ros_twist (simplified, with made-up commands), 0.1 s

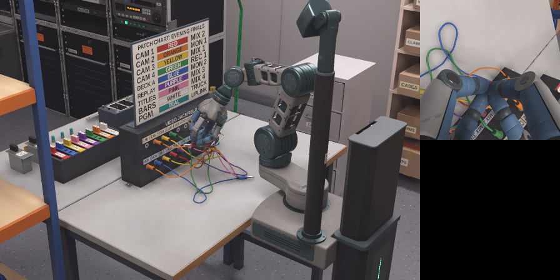R 472 86 1059, 31 42 -85, 93 6 37, 5, tips 0 -15 155, 9 0 153, 0 9 153, -15 0 155. Base. Camera -863 1605 2016, 58 -69 -43, -77 -64 0

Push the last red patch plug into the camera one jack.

twist: {linear: {x: 0.069, y: 0.087, z: -0.004}, angular: {x: -0.04, y: 0.04, z: -1.12}}
gripper: {position: 0.000}
thumb: {thumb_x: 0.000, thumb_y: 0.000, thumb_z: 0.000}
index: {index_x: 0.000, index_y: 0.000, index_z: 0.000}
middle: {middle_x: 0.000, middle_y: 0.000, middle_z: 0.000}
ring: {ring_x: 0.000, ring_y: 0.000, ring_z: 0.000}
cmd_vel: {linear: {x: 0.000, y: 0.000}, angular: {z: 0.00}}
